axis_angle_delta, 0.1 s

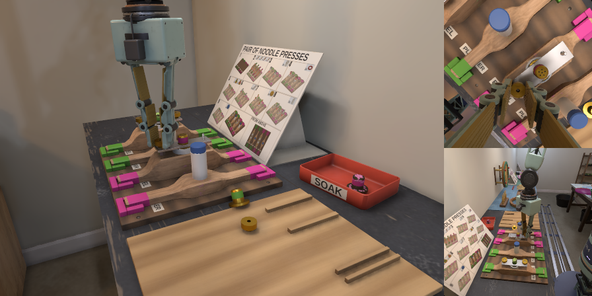R 548 -34 98, 0 0 -100, 68 -73 0, 25. Camera 398 -697 329, 38 85 -37, 90 -42 -3

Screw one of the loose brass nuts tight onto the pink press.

position: 0.0 0.0 0.0; rotation: 0.00 0.00 -1.00 19.6; gripper: 1.6
